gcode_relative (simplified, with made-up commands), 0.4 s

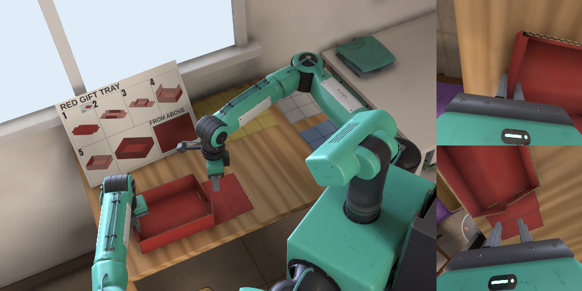R 520 -32 857, 1 7 -100, 70 -71 -5, 36. L 660 204 775, 1 0 -100, -50 -87 0, 9. Base. Camera -170 663 2040, 47 -50 -72, -79 -61 -9

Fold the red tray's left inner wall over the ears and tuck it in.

T1 G91 G1 X-13.2 Y-23.1 Z-2.5 A3.8 B0.2 C-14.6 S26.9
T2 G91 G1 X0.0 Y0.0 Z0.0 A0.1 B-0.1 C-0.1 S4.1
